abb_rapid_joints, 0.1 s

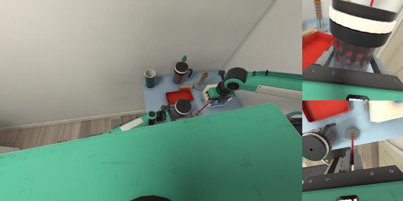R joints 20 87 -50 133 67 -69 54, 342 -398 221, 1 2 -100, -9 -100 -2, 7. L joints 20 6 -75 75 122 -16 76, 368 -264 72, 9 -98 -18, -100 -9 0, 89. Torso joints 830. Base. Camera 117 -15 801, 45 -9 -89, -19 -98 0
T_ROB_R: MoveAbsJ [20.0,87.3,-50.0,133.1,66.8,-68.9,53.9], vmax, fine, tool0;
T_ROB_R: g_MoveTo 6.7;
T_ROB_L: MoveAbsJ [20.1,5.6,-75.2,75.4,122.4,-16.0,75.8], vmax, fine, tool0;
T_ROB_L: g_MoveTo 89.1;
Set_torso [829.8];
Set_base [0.0,0.0,0.0];

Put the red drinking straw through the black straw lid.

T_ROB_R: MoveAbsJ [23.1,90.8,-46.6,135.9,73.3,-71.7,54.8], vmax, fine, tool0;
T_ROB_R: g_MoveTo 0.5;
T_ROB_L: MoveAbsJ [20.2,5.7,-75.3,75.4,122.4,-15.9,75.9], vmax, fine, tool0;
T_ROB_L: g_MoveTo 79.2;
Set_base [0.0,-0.1,0.0];
